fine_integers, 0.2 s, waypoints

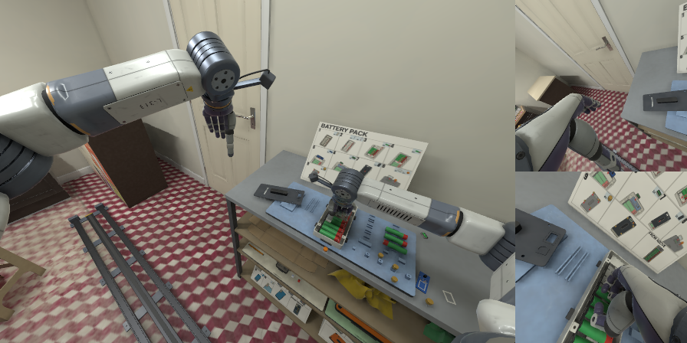R 491 -388 31, -14 18 -97, 62 -75 -23, 9, tips 18 29 107, 18 63 107, 6 43 74, -10 40 66, -21 39 59. L 588 -39 341, 0 0 -100, -100 0 0, 96, tips 15 12 123, 21 -106 124, 4 -106 125, -13 -107 122, -28 -104 102. Base. Camera 135 -19 559, 79 -18 -58, -23 -97 0
49076,-38783,3145,-27482,-9819,1113,898,1767,2933,10681,1784,6342,10651,648,4320,7365,-981,4022,6593,-2147,3928,5927,58841,-3931,34137,-22215,22212,-7,9600,1504,1197,12309,2112,-10565,12424,397,-10619,12530,-1256,-10691,12154,-2816,-10438,10222,0,0,0

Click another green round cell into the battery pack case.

48890,-38635,2574,-27403,-9809,1220,974,1766,2952,10671,1717,6432,10811,646,4329,7385,-983,4027,6609,-2126,3928,5928,58892,-3963,34118,-22215,22213,1,9600,1504,1197,12309,2112,-10565,12424,397,-10619,12530,-1257,-10691,12154,-2817,-10438,10222,1,2,0
